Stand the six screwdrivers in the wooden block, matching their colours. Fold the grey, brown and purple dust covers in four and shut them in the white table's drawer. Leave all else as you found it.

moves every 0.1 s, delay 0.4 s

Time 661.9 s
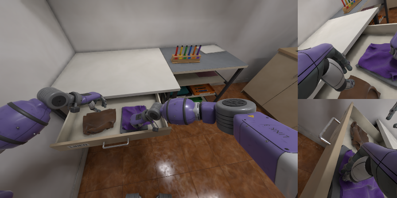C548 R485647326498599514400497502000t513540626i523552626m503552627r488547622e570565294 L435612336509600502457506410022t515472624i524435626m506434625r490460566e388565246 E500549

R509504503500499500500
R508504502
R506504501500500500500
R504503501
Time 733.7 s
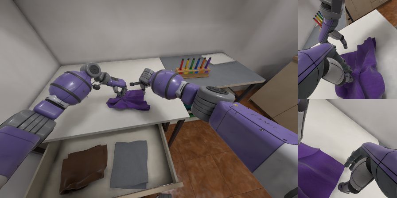C548 R490619381499600507480493598042t515518625i521575626m504575625r487576621e547558300 L460611360500600500410500457000t515462625i522449626m504448626r487452622e415567283 E500549

R498509501
R499504501
R499502500
hold
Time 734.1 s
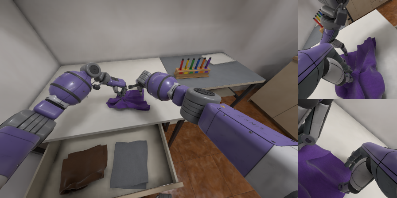C548 R485625382498600506473493596043t515518625i521575626m504575625r487576621e539559299 L460611360500600500410500457000t515462625i522449626m504448626r487452622e415567283 E500549

hold
hold
R500501500
R500503500
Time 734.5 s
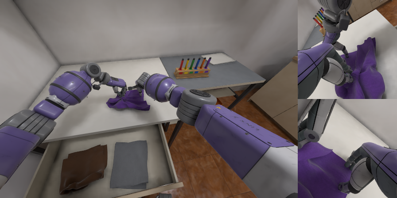C548 R485626382498600506473493596042t515518625i521575626m504575625r487576621e537559298 L460611360500600500410500457000t515462625i522449626m504448626r487452622e415567283 E500549

R500504500
R501505500t500501500
hold
hold
R500504500
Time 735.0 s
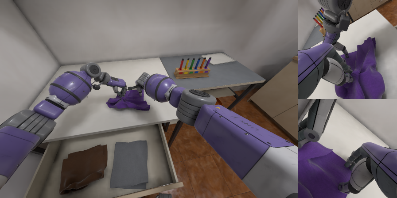C548 R485626382498600507473493596043t515518624i521575626m504575625r487576621e537559298 L460611361500600500410500457000t515462625i522449626m504448626r487452622e415567283 E500549

Rt500501500
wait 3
R501504501499500500500
hold
R500504501499500500500t501502500
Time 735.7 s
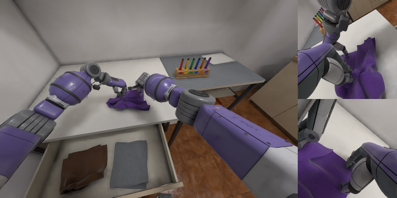C548 R485626382498600506473494596042t515518624i521575626m504575625r487576621e536559298 L460611360500600500410500457000t515462625i522449626m504448626r487452622e415567283 E500549

R501504500499500500500
hold
hold
hold
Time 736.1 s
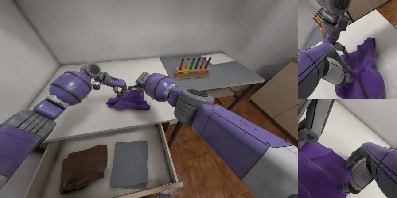C548 R485626382498600504473495596043t515518624i521575626m504575625r487576621e534558298 L460611361500600500410500457000t515462625i522449626m504448626r487452622e415567283 E500549

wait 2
R500504501500500499500
R500504501499500499500
R500504501498500499500
R500504501498501499500
R500504500499501499500
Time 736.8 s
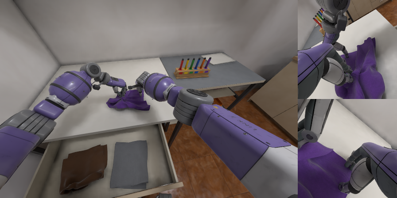C548 R485626382498600504473496596042t515518624i521575626m504575625r487576621e533558298 L460611361500600500410500457000t515462625i522449626m504448626r487452622e415567283 E500549

Rt500501501m500501500
hold
hold
R501505500
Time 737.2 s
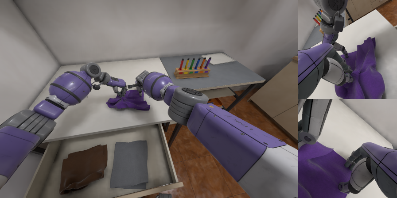C548 R485627382500600501473499596041t515519624i521575625m504574625r487576621e529556298 L460611360500600500410500457000t515462625i522449626m504448626r487452622e415567283 E500549

hold
hold
R501505499500500500500t500500499
hold
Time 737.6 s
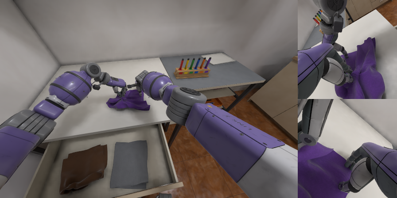C548 R485626382500600501473500596041t515519625i521575626m504575625r487576621e528556298 L460611361500600500410500457000t515462625i522449626m504448626r487452622e415567283 E500549

Rt500504500i500497500m500497500r500497500
R501505500i500495500m500495500r500495500
Rt500505500i500495500
R501506499t500506500i500494500m500495500r500495500
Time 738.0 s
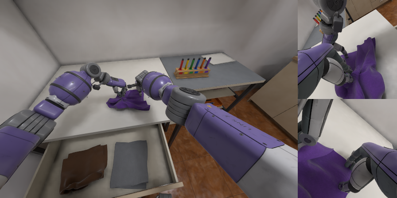C548 R485627382500600501473500596041t515519624i521575625m504575625r487576621e528556298 L460611360500600500410500457000t515462625i522449626m504448626r487452622e415567283 E500549

Rt500506500i500495500m500495500r500495500
Ri500494500m500495500r500495500
R501505500t500506500i500494500m500495500r500495500
Rt500507499i500494500m500495500r500495500
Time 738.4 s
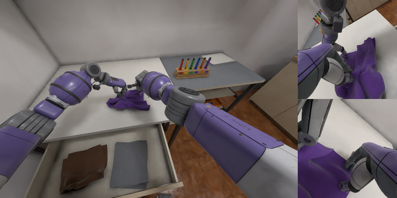C548 R484627382500600501473500596034t515521625i521570626m504570625r487571621e528556298 L460611361500600500410500457000t515462625i522449626m504448626r487452622e415567283 E500549

Rt500507499i500494500m500495500r500495500
Rt501506500i500494500m500495500r500495500
Rt501504500i500494500m500495500r500495500
R502505498t500504500i500494500m500495500r500495500
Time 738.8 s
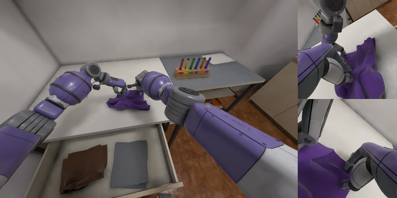C548 R484626382500600500473500596022t514526625i521563626m504564625r487564621e527556297 L460611361500600500410500457000t515462625i522449626m504448626r487452622e415567283 E500549

Rt500505500i500494500m500495500r500495500
Rt500505500i500494500m500495500r500495500
R501506499t500506500i500493499m500495500r500495500
Rt500506500i500493498m500495500r500495500
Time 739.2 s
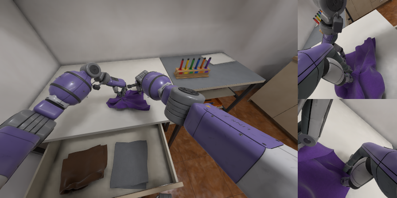C548 R484626383500600501473499596010t515532625i521556626m504557625r487558622e528556298 L460611361500600500410500457000t515462625i522449626m504448626r487452622e415567283 E500549

Rt500502499m500495500r500495500
R502505499t501504499i500496499m500499500r500495500
Rt503522492i498487495m501495497
Rt505538482i497477489m501491494
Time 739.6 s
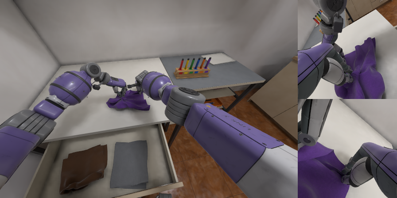C548 R484626383500600501473499596002t514535625i521551626m504552626r487552622e527556297 L460611361500600500410500457000t515462625i522449626m504448626r487452622e415567283 E500549

Rt508548471i496471484m501487492
R501505499
hold
hold
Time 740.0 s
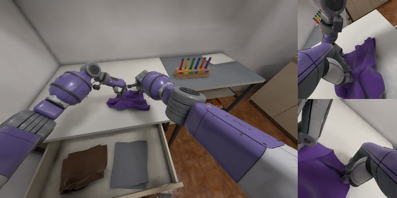C548 R484626382500600501473499596000t514536625i520551626m504551625r487547622e528556298 L460611360500600500410500457000t515462625i522449626m504448626r487452622e415567283 E500549

hold
R502497499 L499496501500499500500
R504487498 L499492502
R507477497m499484491e537493511 L499488502500498500500
R510471494500500501500e540489510 L499485501
